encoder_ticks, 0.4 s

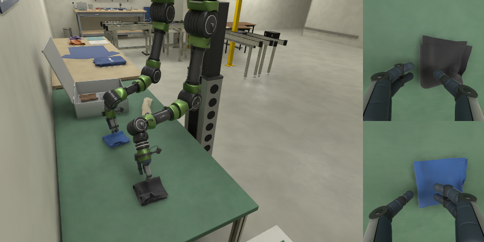R joints -31 14 76 -35 -101 -73, 494 -36 57, -1 6 -100, -19 98 6, 40, tips 0 -29 146, 12 28 147, -12 28 147. L joints 18 1 91 -40 -80 -105, 448 421 59, 0 3 -100, 0 100 3, 39, tips 0 29 146, 12 -27 147, -12 -28 147. Torso joints 739. Base. Camera 687 1165 817, -42 -75 -51, -88 47 4
1696,2204,2911,1652,895,1215,40,0,-29,146,12,28,147,-12,28,147,2256,2056,3089,1591,1143,848,39,0,29,146,12,-27,147,-12,-28,147,739,0,0,2048

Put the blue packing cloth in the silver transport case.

1695,2205,2900,1653,903,1221,40,0,-29,146,12,27,147,-12,28,147,2257,2057,3079,1590,1151,853,39,0,28,146,12,-27,147,-12,-28,147,739,0,0,2048
